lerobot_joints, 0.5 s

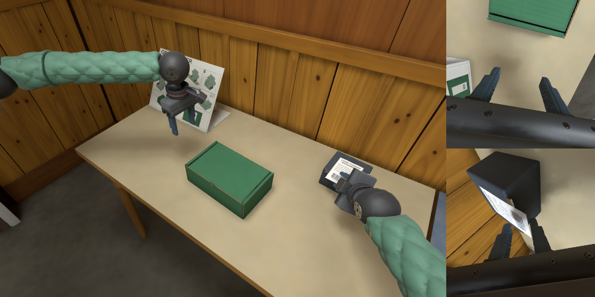R joints 108 56 -116 96 -89 22 -58, 960 -325 86, 70 45 -56, -64 5 -76, 30. L joints 112 40 -103 95 106 -89 -41, 819 177 162, 0 -1 -100, -100 8 0, 66. Torso joints 459. Base. Camera 361 -347 697, 57 45 -69, 60 -80 -2
{"right_j1.pos": 108.3, "right_j2.pos": 56.4, "right_j3.pos": -116.2, "right_j4.pos": 95.6, "right_j5.pos": -88.8, "right_j6.pos": 22.1, "right_j7.pos": -58.1, "right_grip.pos": 28, "left_j1.pos": 111.5, "left_j2.pos": 39.6, "left_j3.pos": -103.2, "left_j4.pos": 95.1, "left_j5.pos": 106.4, "left_j6.pos": -88.8, "left_j7.pos": -41.1, "left_grip.pos": 60, "t1.pos": 459.3, "forward.pos": 0.0, "left.pos": 0.0, "turn_left.pos": 0.0}

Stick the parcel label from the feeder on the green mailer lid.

{"right_j1.pos": 109.0, "right_j2.pos": 56.3, "right_j3.pos": -116.4, "right_j4.pos": 95.4, "right_j5.pos": -87.8, "right_j6.pos": 22.4, "right_j7.pos": -58.6, "right_grip.pos": 0, "left_j1.pos": 111.6, "left_j2.pos": 39.6, "left_j3.pos": -103.2, "left_j4.pos": 95.1, "left_j5.pos": 106.5, "left_j6.pos": -88.9, "left_j7.pos": -41.1, "left_grip.pos": 60, "t1.pos": 458.5, "forward.pos": 0.0, "left.pos": 0.1, "turn_left.pos": 0.0}
